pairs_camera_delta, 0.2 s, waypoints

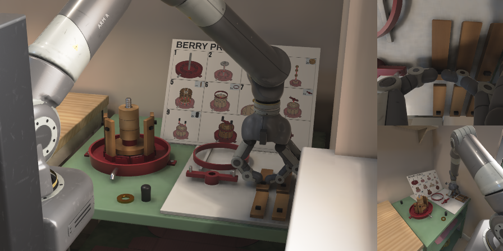R 179 133 1489, 1 93 36, 97 7 -22, 5, tips 0 -17 158, 30 115 165, 0 12 160, -30 117 164. Base. Camera 683, 1 -93 -36

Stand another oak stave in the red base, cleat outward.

position x=+0 y=-12 z=-5 grip=-5 thumb thumb_x=+0 thumb_y=+1 thumb_z=+0 index index_x=+0 index_y=-3 index_z=+2 middle middle_x=+0 middle_y=-3 middle_z=-1 ring ring_x=+0 ring_y=-5 ring_z=+3 | base forward=+1 left=+0 turn_left=+0.0
